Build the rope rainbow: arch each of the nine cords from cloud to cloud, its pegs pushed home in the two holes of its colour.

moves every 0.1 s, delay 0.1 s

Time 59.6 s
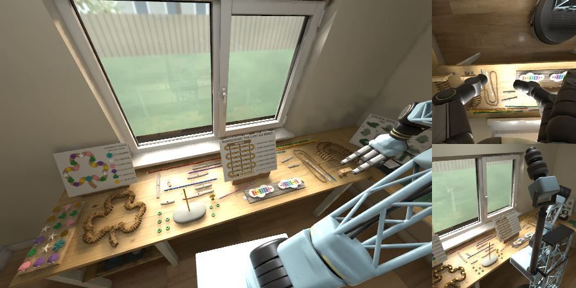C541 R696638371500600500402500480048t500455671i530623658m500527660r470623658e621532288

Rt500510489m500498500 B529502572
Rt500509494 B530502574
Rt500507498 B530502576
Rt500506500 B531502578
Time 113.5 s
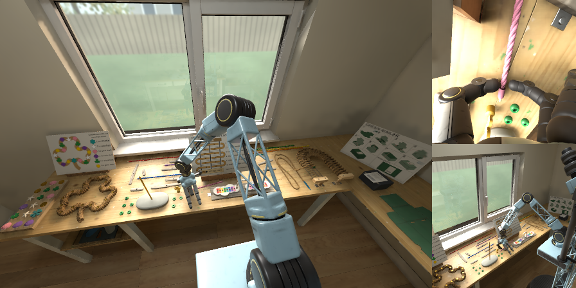C541 R461729389503600494542493409017t500479656i530625657m500519660r470625657e524567370

Rt500500502m500499500
Rt500504502m500496501
hold
Rm500495500
Rt500503501m500494500
Rt500503501m500494500
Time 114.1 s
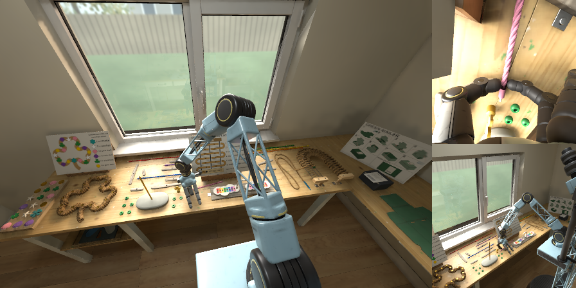C541 R461728389503600494542494409010t500483657i530625657m500516660r470625657e524567370

Rm500495500
Rt500500501m500499499
Rt500505497i500498502m500489494r500497503
Rt500511493i500494505m500480487r500493506
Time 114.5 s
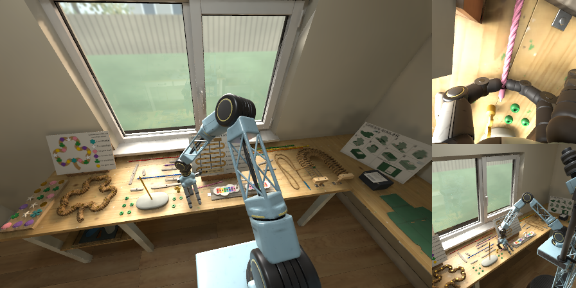C541 R461728389503600494542494409006t500484658i530625657m500513661r470625657e524567370

Rt500516490i500493506m500473481r500493506
R501499499t500515491i500492506m500475483r500492506
R500496499i500492506m500476484r500492506
R500489500t500514492i500492506r500492506
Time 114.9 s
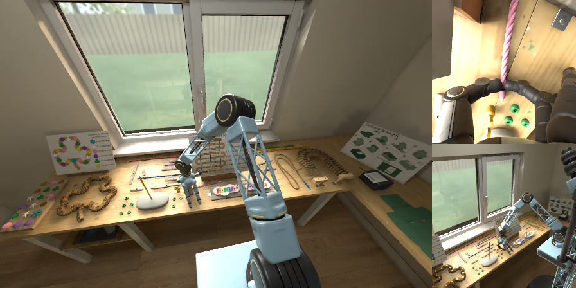C541 R461729389503600494542493409001t500486656i530618663m500510659r470618663e524567370

R500482500i500492505m500476484r500492505
R501475500t500515491i500492505r500492505
R500472500i500492505r500492505
R500476500i500492505m500475483r500492505
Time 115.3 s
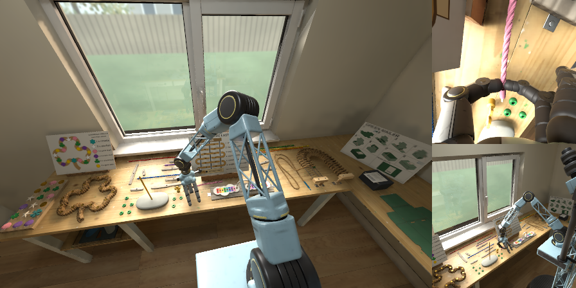C541 R461722389503600494542493409000t500486657i530608669m500509660r470608670e527562368

R500484501i500492505r500493504
R500492500t500515491i500494503
Ri500497501
Rr500498501
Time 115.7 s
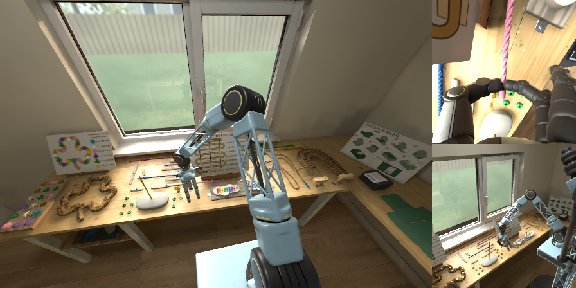C541 R461714389503600494542493409000t500486657i530599675m500509660r470600674e530558365

Ri500498501r500498501
Ri500496501
Rt500516491
Rr500499500
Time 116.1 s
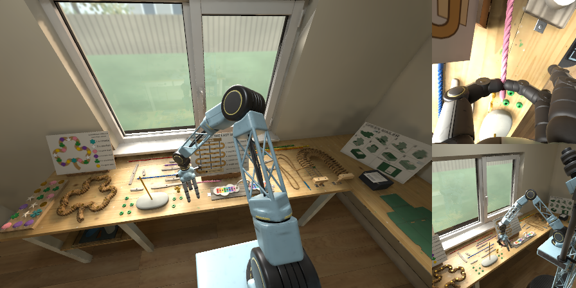C541 R461714389503600494542493409000t500486657i530597676m500509660r470598675e530558365

hold
Rm500474482r500499500
Rr500498501
hold
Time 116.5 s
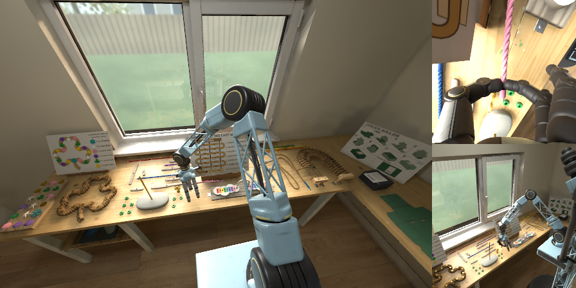C541 R461714389503600494542493409000t500487658i530594676m500510660r470597676e530558365

Rt500516490
hold
hold
hold
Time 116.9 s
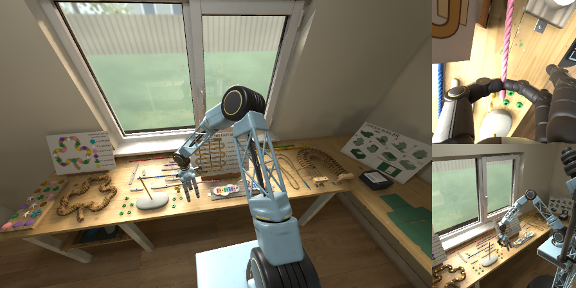C541 R461714389503600494542493409000t500487658i530594676m500510660r470595676e530558365

hold
R504495497500500499500
R510490493500500497500
R520484487499499491500
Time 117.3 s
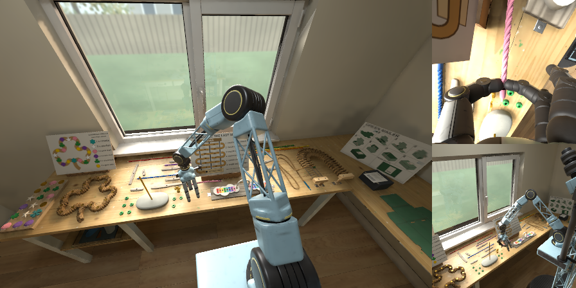C541 R462713388504600494542493409000t500487658i530594676m500510660r470595677e530557364

R531481481499499484500
R541479477500499475500
R550479475502499467500
R555482479506498463500e458497482
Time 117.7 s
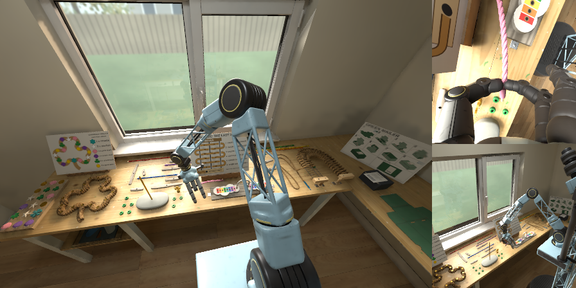C541 R474706382525597494540484410000t500487658i530594676m500510660r470595677e526550357

R557485484510496462500e456506488
R560488489514493462500e455514493
R560491494518490462500e450522495
R560496502523486465500e444530496
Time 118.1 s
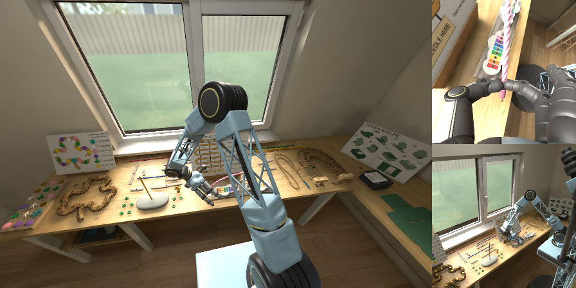C541 R500699375569572508535477409000t500487658i530594676m500510660r470595677e510550351

R559499509526483468500e441540499
R553503514525482474500e446548504
R545508518522482480500e455554509
R537512519518484485500e460555508
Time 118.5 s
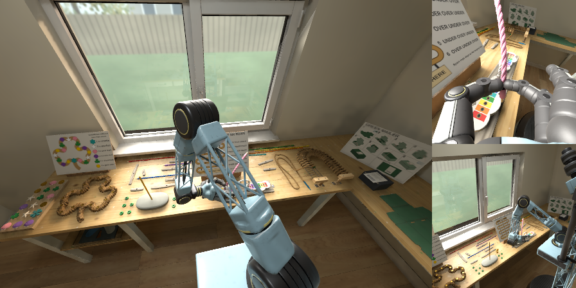C541 R525697379586528543547491412000t500487658i530594676m500509660r470595677e489565351

R530515519513487490500e468550506
R521514517509491494500e479540506
R513511511
R506508506501498499500
